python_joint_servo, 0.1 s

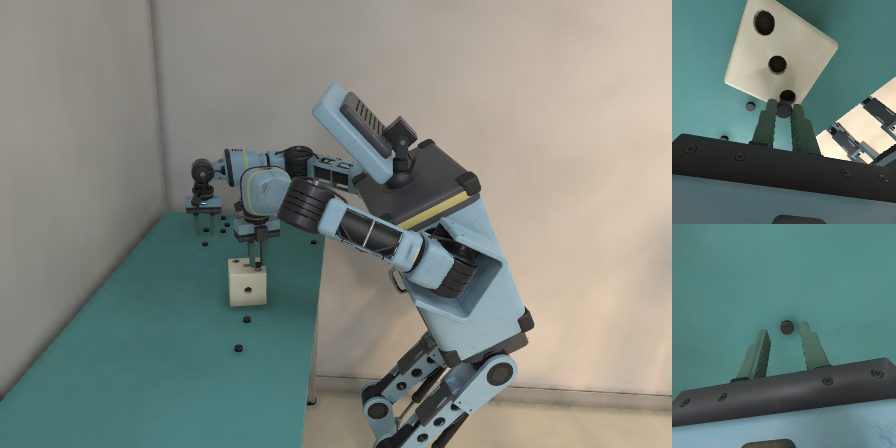R joints 125 43 -105 51 -77 84 -87, 639 -446 54, 0 5 -100, 100 5 1, 36. L joints 144 -2 -108 82 -61 77 4, 469 -72 130, -1 1 -100, -95 -31 1, 18. Torso joints 383. Base. Camera 477 1219 786, -15 -91 -39, -99 14 5
right.servo_j([2.183, 0.756, -1.834, 0.885, -1.343, 1.468, -1.511])
right.gripper.move(0.036)
left.servo_j([2.511, -0.028, -1.891, 1.432, -1.066, 1.343, 0.073])
left.gripper.move(0.018)
torso.move(0.383)
base.move(0.000, 0.000, 0.000)

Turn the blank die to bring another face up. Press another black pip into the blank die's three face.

right.servo_j([2.162, 0.739, -1.845, 0.856, -1.372, 1.443, -1.523])
left.servo_j([2.501, -0.055, -1.890, 1.402, -1.067, 1.342, 0.072])
left.gripper.move(0.010)
